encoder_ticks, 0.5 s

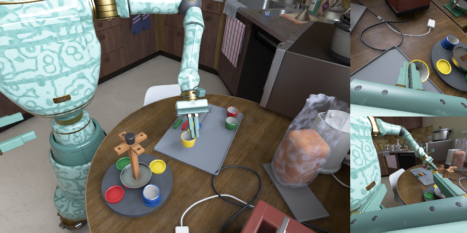R joints 30 48 -35 108 -68 79 -110, 376 -107 262, -22 97 -7, 97 22 11, 110. L joints 104 71 -140 107 -1 -15 -83, 504 360 105, 68 -28 -68, -39 -92 -1, 5. Torso joints 326. Base. Camera 938 8 648, -65 41 -64, 52 85 1
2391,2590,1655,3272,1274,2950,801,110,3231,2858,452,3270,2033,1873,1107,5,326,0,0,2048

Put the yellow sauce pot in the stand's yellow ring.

2390,2589,1654,3270,1273,2951,798,110,3049,2723,623,3307,2121,1686,1129,0,328,0,0,2048
